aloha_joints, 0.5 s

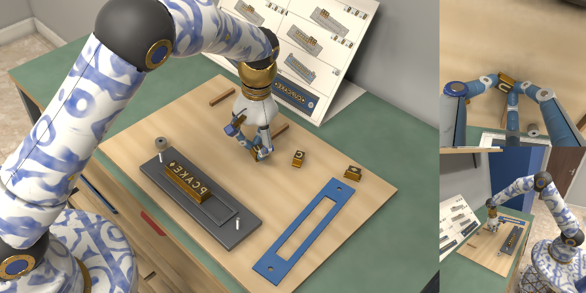R joints 4 39 18 91 -14 52 -61, 564 77 36, 0 1 -100, 18 98 1, 17, tips 0 -34 146, 6 5 146, -8 5 146. Torso joints 522. Base. Camera 104 -476 778, 39 58 -72, 82 -58 -2
[0.070, 0.686, 0.309, 1.591, -0.237, 0.903, -1.070, 0.12, 0.000, -0.034, 0.146, 0.006, 0.005, 0.146, -0.008, 0.005, 0.146, 0.522, 0.000, 0.000, 0.000]

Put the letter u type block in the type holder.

[0.086, 0.509, 0.280, 1.692, -0.156, 0.959, -0.893, 0.02, 0.000, -0.027, 0.145, 0.003, 0.002, 0.144, -0.006, 0.002, 0.144, 0.522, 0.000, 0.000, 0.000]
